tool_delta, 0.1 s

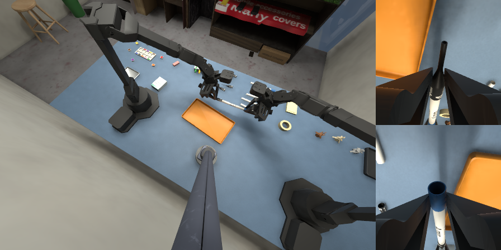R 286 543 294, -43 88 23, -44 2 -90, 13. L 142 548 366, 46 85 -25, 42 4 91, 10. Camera 642, 0 93 36, 100 0 0

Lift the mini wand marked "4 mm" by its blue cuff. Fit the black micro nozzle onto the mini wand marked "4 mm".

R500500500500500500496 L499500502500500500496
